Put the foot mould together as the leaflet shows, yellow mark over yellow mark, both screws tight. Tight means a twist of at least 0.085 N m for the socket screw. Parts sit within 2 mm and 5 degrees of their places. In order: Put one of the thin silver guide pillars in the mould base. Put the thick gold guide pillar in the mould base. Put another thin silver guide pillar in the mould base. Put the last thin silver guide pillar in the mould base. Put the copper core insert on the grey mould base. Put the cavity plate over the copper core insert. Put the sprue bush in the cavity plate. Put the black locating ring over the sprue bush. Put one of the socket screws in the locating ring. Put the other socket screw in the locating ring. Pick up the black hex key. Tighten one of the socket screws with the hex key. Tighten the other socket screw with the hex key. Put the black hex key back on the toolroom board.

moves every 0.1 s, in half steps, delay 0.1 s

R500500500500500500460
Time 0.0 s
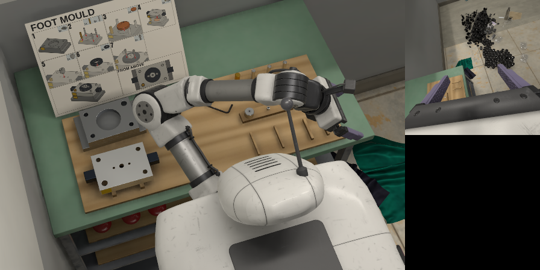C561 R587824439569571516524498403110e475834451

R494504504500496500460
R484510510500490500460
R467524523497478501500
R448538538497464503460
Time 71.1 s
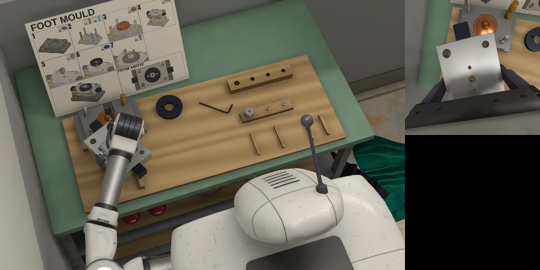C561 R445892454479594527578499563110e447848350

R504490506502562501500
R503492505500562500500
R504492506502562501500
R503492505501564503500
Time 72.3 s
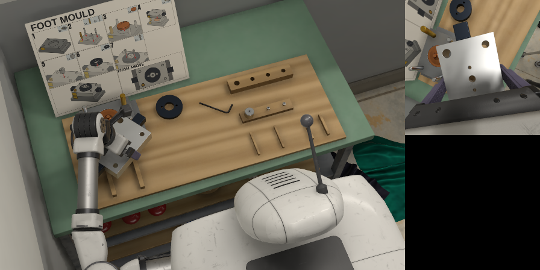C561 R447892457521594527578500437110e445862354

R502492501502562501500
R503490499500556500500
R500490500500548500500
R500490500500534500500
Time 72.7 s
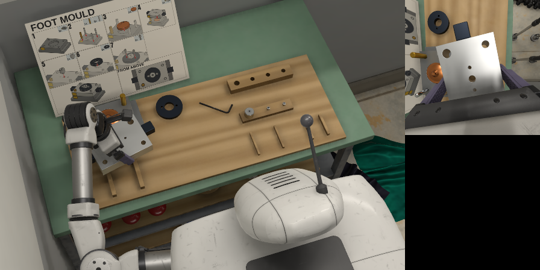C561 R447892458531594516546501411110e443864362

R501492498502520501500e498490512
R501492498502508501500e499488502
Re498492499
R498492499500502500500
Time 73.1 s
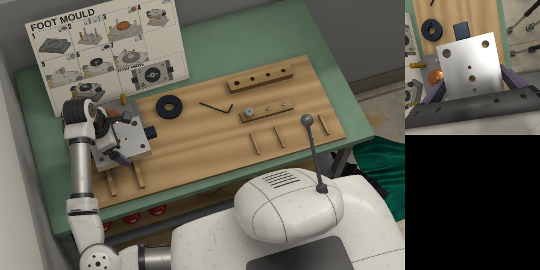C561 R447892458532594513534501406110e443863365

hold
hold
R501490498
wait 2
R495492509
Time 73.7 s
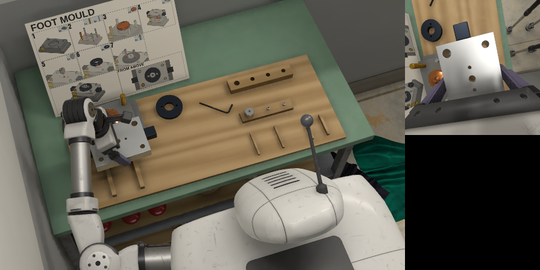C561 R447892458532594513533501406110e443862365

R491492522
R483492547
R478492567
R472492586
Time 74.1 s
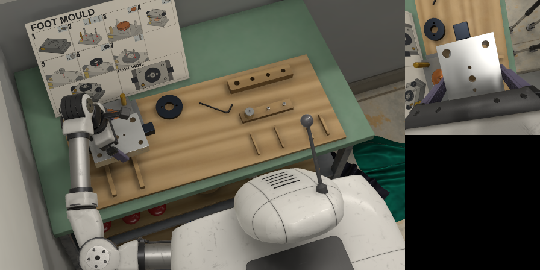C561 R445892462532594512533501406110e443862370

R468494593
R468492591
R473494577502500501500
R483500551
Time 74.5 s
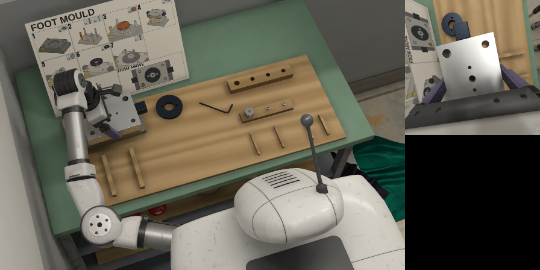C561 R439893480533594512533501406110e444859388

R490508524
R496506507
hold
hold
